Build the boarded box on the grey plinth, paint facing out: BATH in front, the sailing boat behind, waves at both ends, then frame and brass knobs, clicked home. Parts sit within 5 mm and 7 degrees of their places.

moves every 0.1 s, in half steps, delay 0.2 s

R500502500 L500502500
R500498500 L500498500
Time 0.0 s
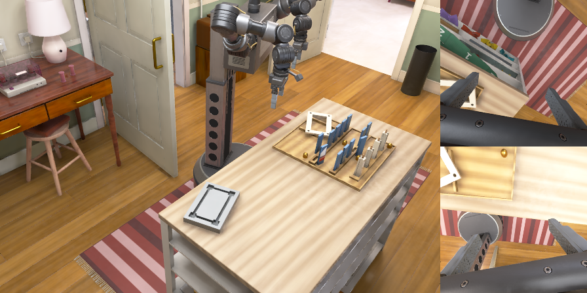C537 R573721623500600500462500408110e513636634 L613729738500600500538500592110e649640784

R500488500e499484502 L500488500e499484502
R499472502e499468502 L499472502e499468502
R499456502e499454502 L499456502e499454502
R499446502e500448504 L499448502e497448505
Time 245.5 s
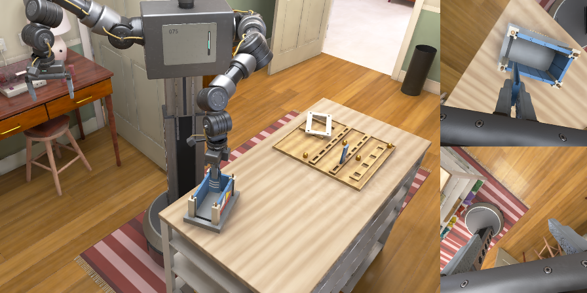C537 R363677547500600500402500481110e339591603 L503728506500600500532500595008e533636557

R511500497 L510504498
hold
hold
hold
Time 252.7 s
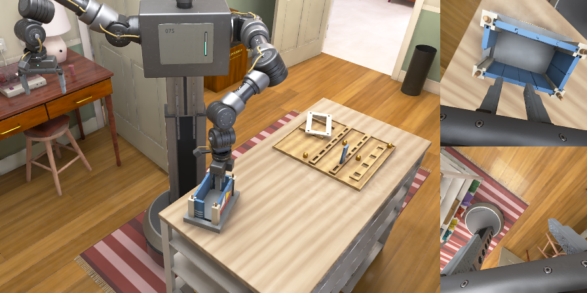C537 R356677554500600500401500487110e335591611 L513747517500600499530501595035e552647553

L601506557503474499500
L603506558503472499500
L601508557500472500500
L601508557500472500500
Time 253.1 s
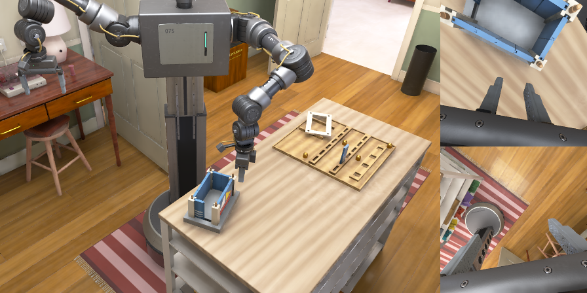C537 R356677554500600500401500487110e335591611 L531747527500600499515501599035e575646560

L601506557502472501500
L601506557502474501500
L601506557500474500500
L601506557501474498500e577496576
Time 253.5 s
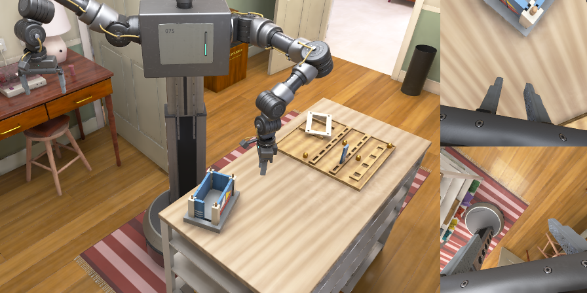C537 R356677554500600500401500487110e335591611 L551748539500600499496501600035e595646571

L599506556501472498500e573506581
L599506556500472500500e573510590
L601506557500472500500e567510596
L603508558500474500500e558506596
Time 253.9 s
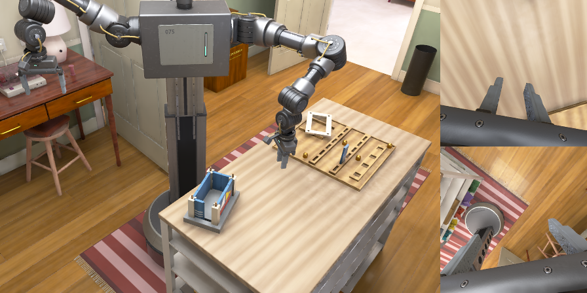C537 R356677555500600500401500487110e336591612 L574749551500600500475500597035e611647587

L599508556500474500500e549506593
L601506557500474500500e543500595
L601506557501472498500
L599506556501472498500
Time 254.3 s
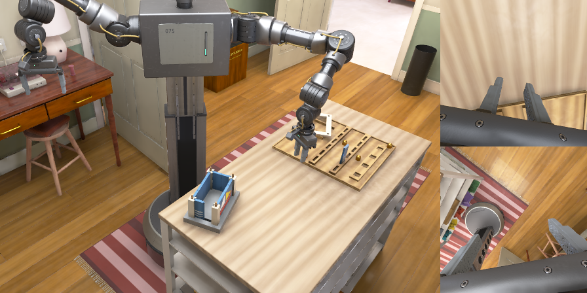C537 R356677555500600500401500487110e335591611 L594750563500600499457500590035e623649606

L599506556500472500500e524512589
L600508559500474500500e521514585
L603506558500474500500
L599506556500476500500
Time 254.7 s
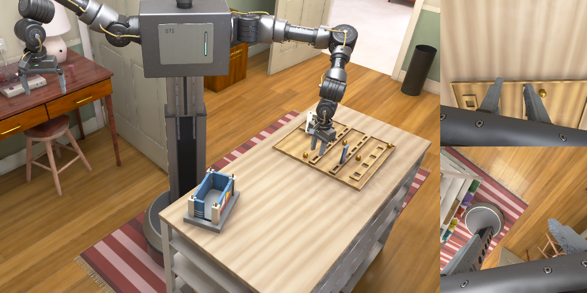C537 R356677554500600500401500487110e335591611 L614751574500600500441500581035e629650624

L597506555501478498500
L596506554501484498500
L590506549500490500500
L572506540500494500500
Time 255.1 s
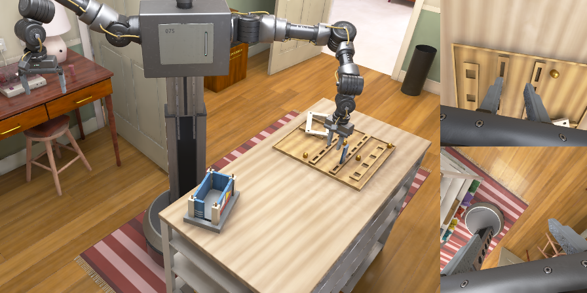C537 R356677555500600500401500487110e335591611 L635752586500600500428500569035e632652638

L549504528
L525502513
L509502505
hold
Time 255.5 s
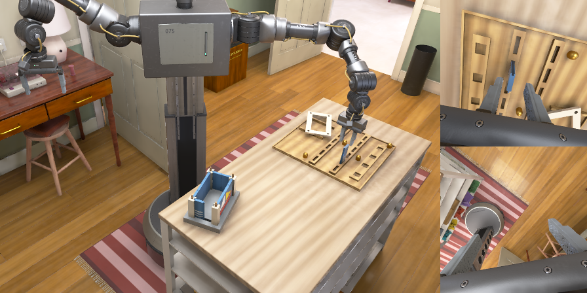C537 R356677555500600500401500487110e335591611 L649753594500600500424500565035e632652643

hold
hold
L500516500
L500532500
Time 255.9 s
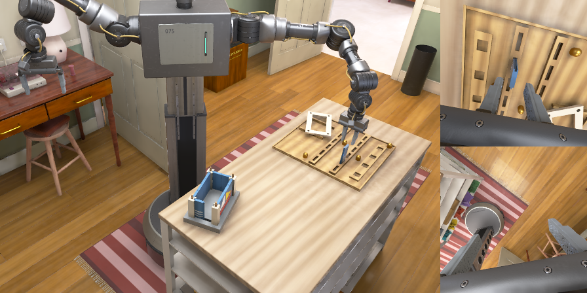C537 R356677554500600500401500487110e335591611 L650753595500600500424500565035e632652644

L500548500
L500556500
L500552500
L500538500
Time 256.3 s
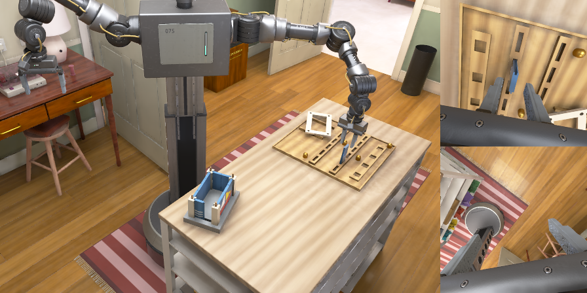C537 R356677555500600500401500487110e335591611 L650758595500600500424500565035e632653641

L500522500
hold
hold
L500500500500498500465
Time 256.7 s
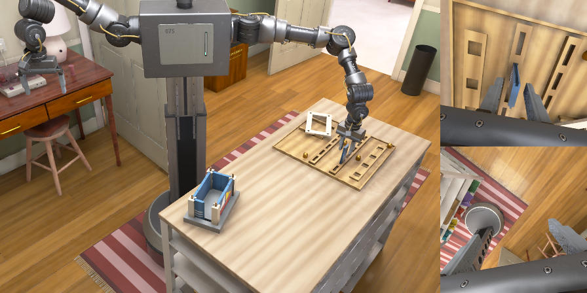C537 R356677554500600500401500487110e335591611 L650766594500600500424500565035e632656637

hold
L500502500
hold
hold
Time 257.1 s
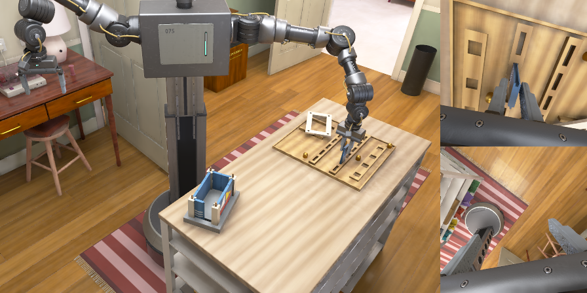C537 R356677555500600500401500487110e335591611 L650765594500600500424500565014e632656637

hold
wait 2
L500484500
L498460499
L486434493
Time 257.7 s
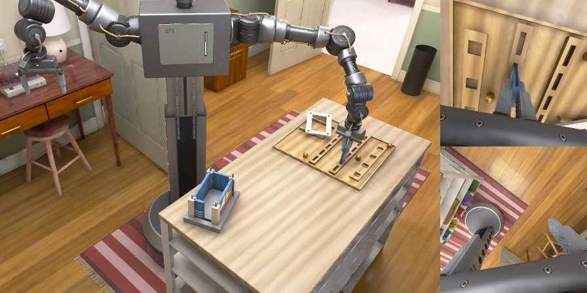C537 R356677555500600500401500487110e335591611 L650765595500600500424500565008e632656637

L469420482500502500500
L447422468500504500500
L428436456500506500500
L412454443500512500500
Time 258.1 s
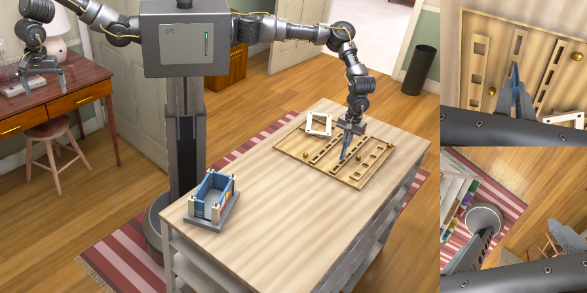C537 R356677555500600500401500487110e335591611 L648754593500600500424500565008e632653643

L407470440502516501500
L405480439502522501500
L403484440500526500500
L403486440500528500500e489488426
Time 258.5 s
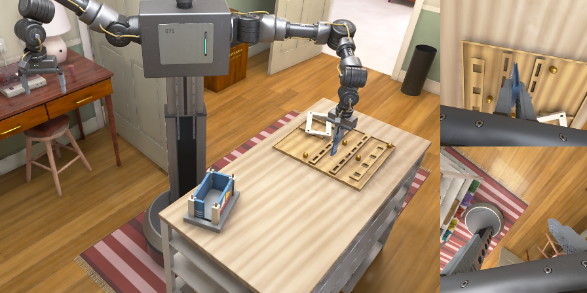C537 R356677555500600500401500487110e335591611 L632743583501600500429501571008e632651638

L401486439500528500500e482484418
L401486439501528503500e479482415
L401488439501528503500
L401488439500528500500
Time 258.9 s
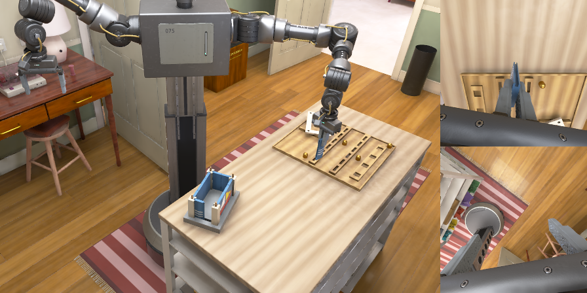C537 R356677555500600500401500487110e335591611 L612740571501600500443501582008e629649624

L403488440500528500500e461484410
L403486440500528500500e451472404
L404486438500528500500e445470406
L404486438500528500500
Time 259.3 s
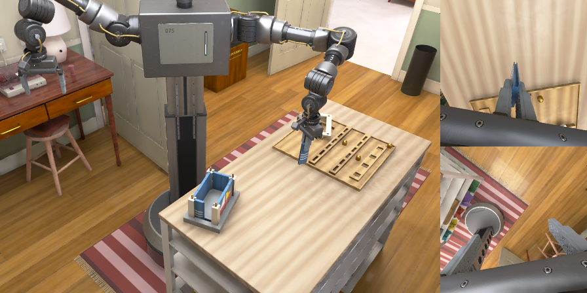C537 R356677554500600500401500487110e335591611 L593737559501600500461500592008e623646605

L403488440499528502500
L401486439499530502500e428476417
L403488440500530500500e422464421
L405486439500528500500e414472423
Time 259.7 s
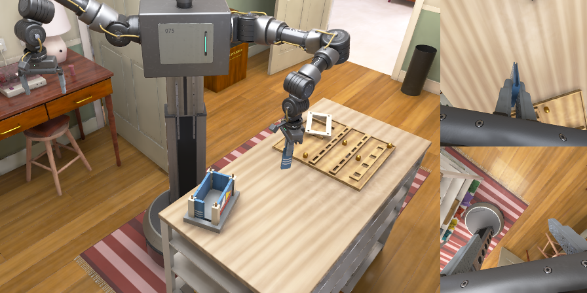C537 R356677554500600500401500487110e335591611 L573734546501600500479500598008e611642587

L403486440500528500500e415480433
L401484439499528502500
L404488441500528500500
L404486441500528500500
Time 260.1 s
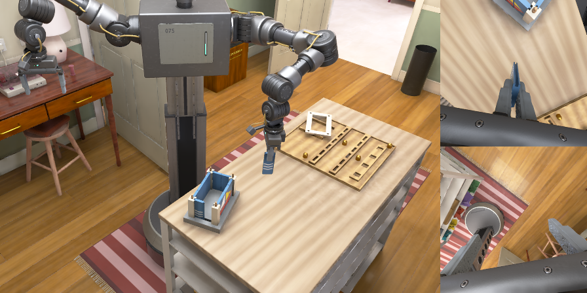C537 R356677554500600500401500487110e335591611 L553730534500600500499500600008e594637572

L403488440498528499500
L403488440497528501500
L403488440499526502500
L404488438500522500500
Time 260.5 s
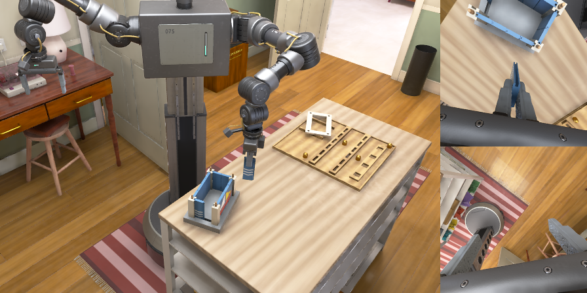C537 R356677554500600500401500487110e336591612 L536728524500600501516499599008e574635561

L405492439500518500500
L411502445498514499500
L419514451497508501500
L441534462
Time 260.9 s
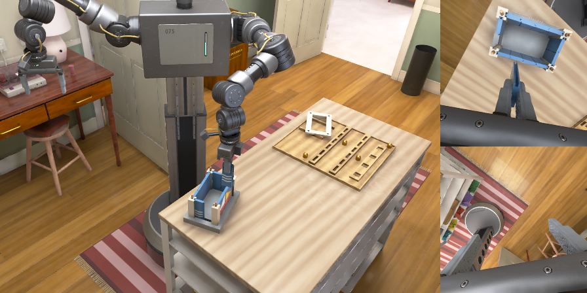C537 R356677554500600500401500487110e336591612 L514725510500600501534499594008e551635554

L463552476
L485556490
L497548496
L503528499
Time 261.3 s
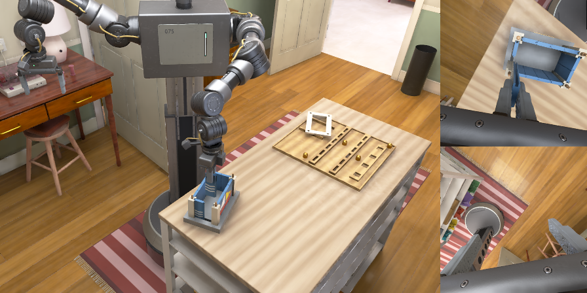C537 R356677555500600500401500487110e336591612 L501731502500600500538500593008e533642552

hold
hold
hold
L500502500
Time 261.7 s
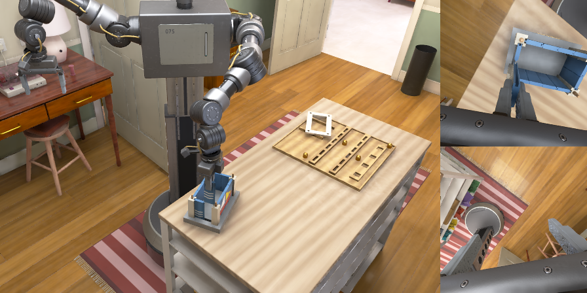C537 R356677554500600500401500487110e336591612 L501737502500600500538501593008e531646552

hold
L499506502500502500500
L496510503
L496512503
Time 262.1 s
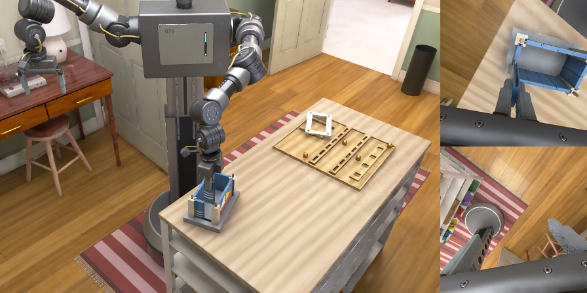C537 R356677554500600500401500487110e336591612 L501737502500600499538501593008e531646552

L497512501
L500516500
L502518501
hold
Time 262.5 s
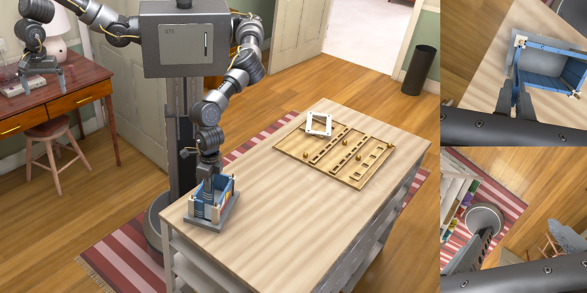C537 R356677555500600500401500487110e336591612 L500738502500600499538501592008e530647552

hold
hold
hold
L500508500501500498500
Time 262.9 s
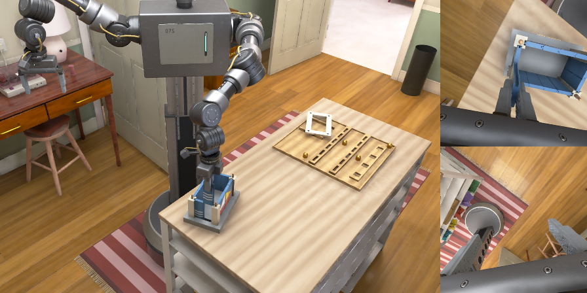C537 R356677555500600500401500487110e336591612 L500739502499600499538501592008e530648552

L500502500
L500494500
L502488501
L502490501
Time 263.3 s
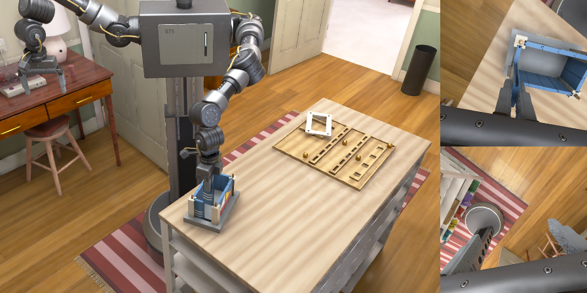C537 R356677555500600500401500487110e336591612 L500739502500600500538500592008e530648552

hold
L500500500
hold
hold
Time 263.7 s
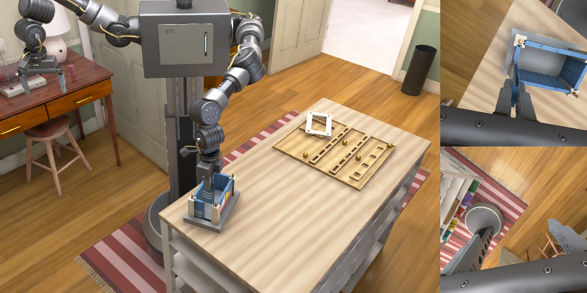C537 R356677555500600500401500487110e336591612 L500737502500600500538500592008e530646552

L500504500
L500506500
L502510501
L502512501
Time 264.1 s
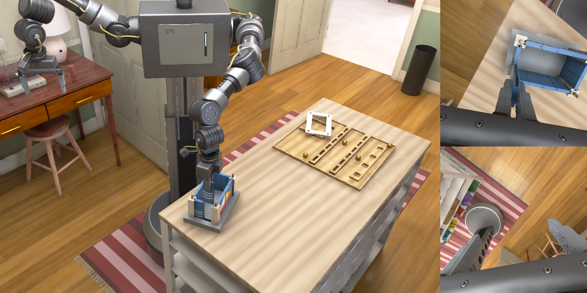C537 R356677554500600500401500487110e336591612 L500737502500600500538500592008e530646552

L500516500
L500518500
hold
L500506500
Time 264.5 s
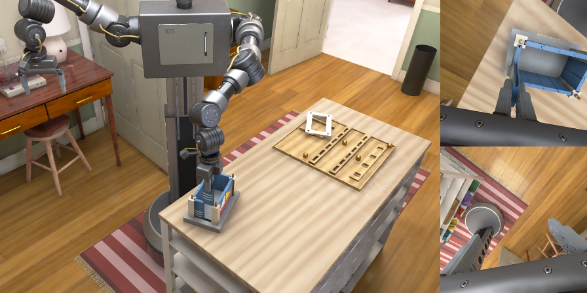C537 R356677555500600500401500487110e336591612 L500740502500600500538500592008e530648552

hold
hold
L500520500
L500542500
L500566500
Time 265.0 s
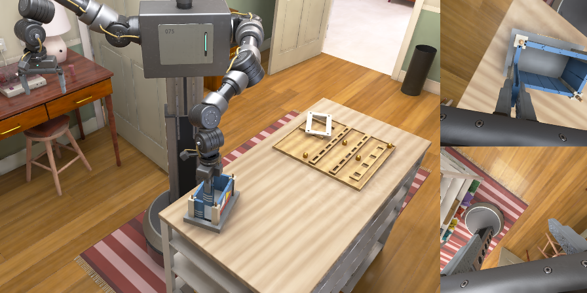C537 R356677555500600500401500487110e336591612 L500741502500600500538500592008e530649552

L500574500
L500564500
L502548501
L499538502
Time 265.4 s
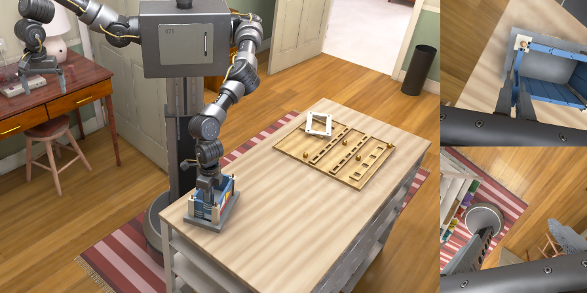C537 R356677554500600500401500487110e336591612 L500751502500600500538500592008e527657553

L499536502
L500534500
L500530500
L500524500
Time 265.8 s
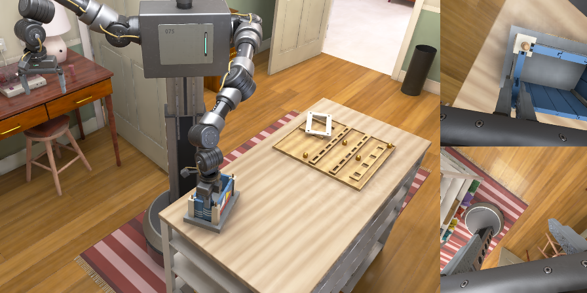C537 R356677555500600500401500487110e336591612 L500761502500600500538500592008e524664554

L500518500
hold
hold
hold
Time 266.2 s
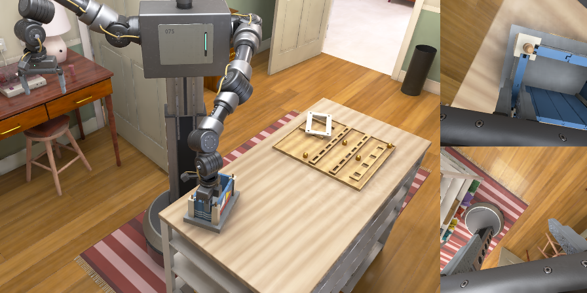C537 R356677554500600500401500487110e336591612 L500764502500600500538500592008e521668555

hold
L500504500502500501527
hold
hold
hold
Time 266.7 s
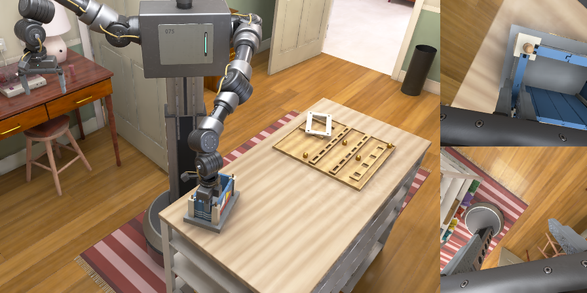C537 R356677554500600500401500487110e336591612 L500765502500600500538500592008e521668555

hold
hold
hold
hold
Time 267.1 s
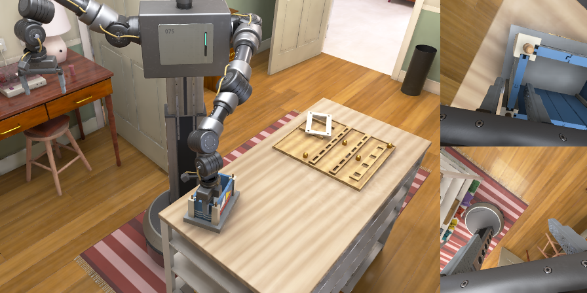C537 R356677554500600500401500487110e336591612 L500765502500600500538500592035e521668555

L500492500
L500472500
L502446501
L505422503
L520416513500498500516
L542422531
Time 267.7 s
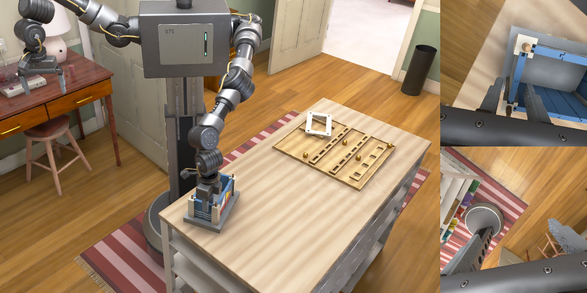C537 R356677554500600500401500487110e336591612 L500759502500600500538500592035e524663554

L565444548500496500500
L583466561500490500500
L595486570502484501500
L596498571502476501500
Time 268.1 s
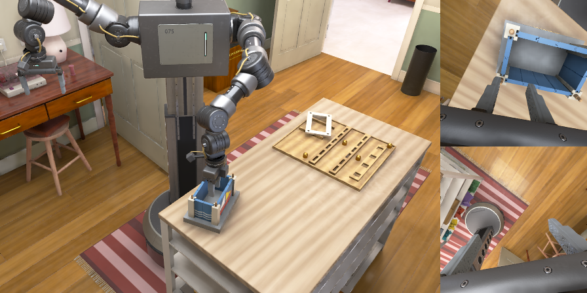C537 R356677554500600500401500487110e336591612 L507744507500600499537501593050e541648552

L596504571502472501500
L594506571502468501500
L594506571503468499500
L594506571501468498500
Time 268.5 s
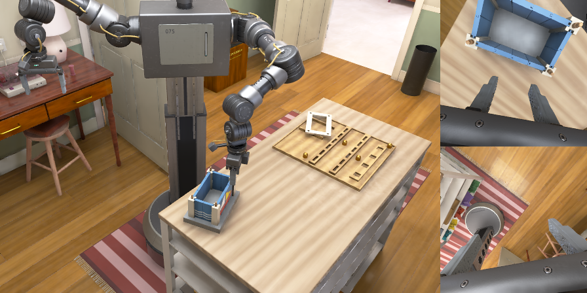C537 R356677554500600500401500487110e336591612 L526742521500600499523501597051e567645557

L596506571500468500500
L596506571502468501500
L595506570502468501500
L593506569500468500500
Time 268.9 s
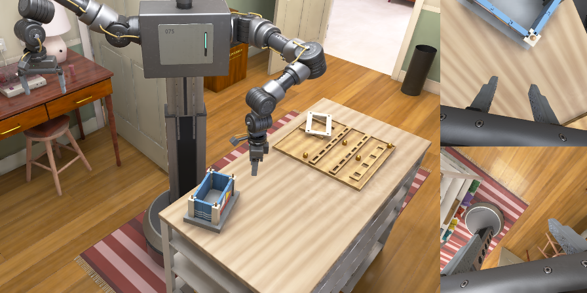C537 R356677554500600500401500487110e336591612 L545743535500600499500501600051e588645567

L592506570500468500500
L592506570501468498500
L595506570501468498500
L595506570502468501500
